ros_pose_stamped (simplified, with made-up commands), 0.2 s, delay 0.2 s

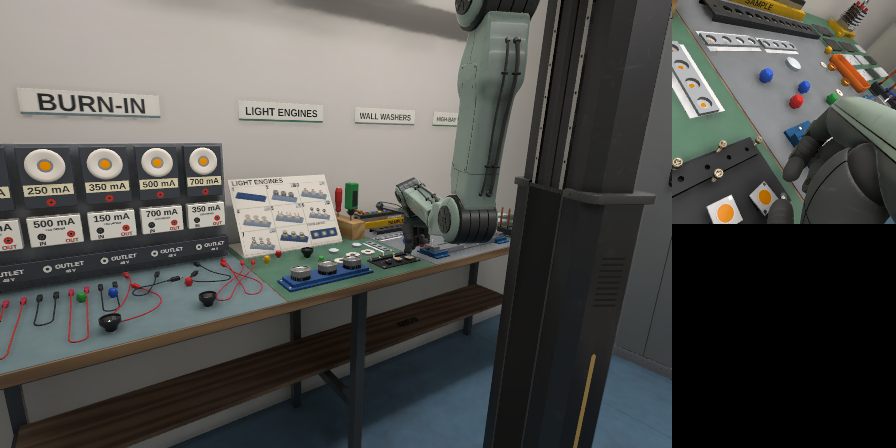R 65 -487 834, -2 -3 -100, -53 -85 4, 10, tips 22 36 129, 24 77 131, 8 52 90, -13 49 79. Base. Camera 400 723 1233, -6 -97 -24, -100 6 2
pose: {position: {x: 0.0648, y: -0.4871, z: 0.8345}, orientation: {x: 0.961, y: -0.277, z: -0.003, w: 0.018}}
gripper: {position: 0.0096}
thumb: {thumb_x: 0.0222, thumb_y: 0.0360, thumb_z: 0.1288}
index: {index_x: 0.0237, index_y: 0.0770, index_z: 0.1308}
middle: {middle_x: 0.0080, middle_y: 0.0524, middle_z: 0.0898}
ring: {ring_x: -0.0134, ring_y: 0.0485, ring_z: 0.0794}
base: {forward: 0.0000, left: 0.0000, turn_left: 0.000}

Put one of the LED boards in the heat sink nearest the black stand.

pose: {position: {x: 0.0651, y: -0.4850, z: 0.8293}, orientation: {x: 0.908, y: -0.419, z: -0.006, w: 0.019}}
gripper: {position: 0.0098}
thumb: {thumb_x: 0.0223, thumb_y: 0.0359, thumb_z: 0.1289}
index: {index_x: 0.0238, index_y: 0.0775, index_z: 0.1304}
middle: {middle_x: 0.0079, middle_y: 0.0525, middle_z: 0.0900}
ring: {ring_x: -0.0134, ring_y: 0.0484, ring_z: 0.0794}
